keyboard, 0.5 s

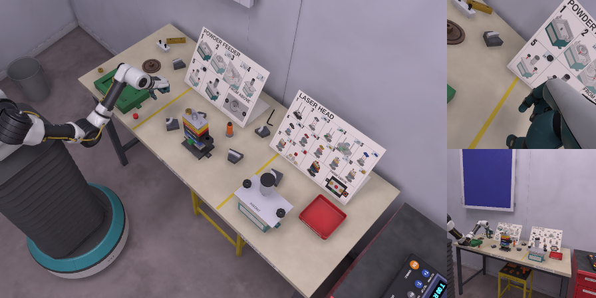R -296 1374 1205, 0 100 0, 64 0 76, 24, tips 15 20 125, 15 74 125, 7 43 74, -10 40 66, -22 39 59. Base. Camera 1503, 0 84 55, 100 0 0

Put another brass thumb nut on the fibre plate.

> a2 w1 x1 B -27 99 15.1
